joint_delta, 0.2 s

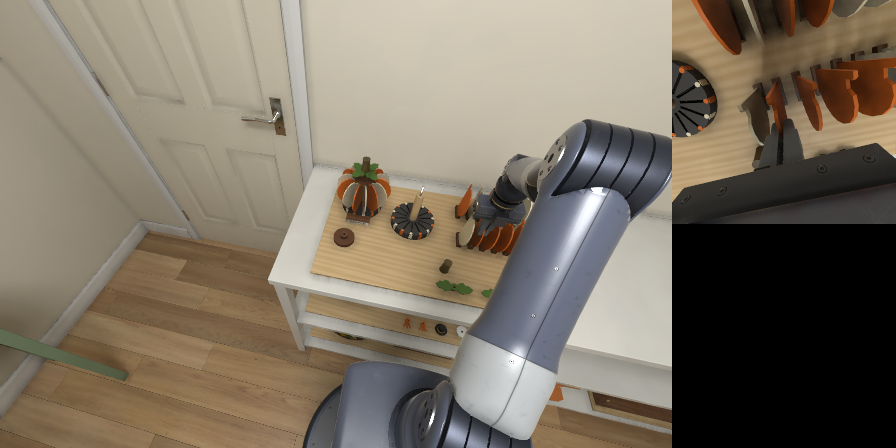R joints 14 53 71 0 55 165, 583 -133 933, 1 0 -100, 0 -100 0, 3. Torso joints 570. Base. Camera 15 170 1588, 60 14 -79, 22 -97 0

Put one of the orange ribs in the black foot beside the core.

R500479495500526500497 B500500500
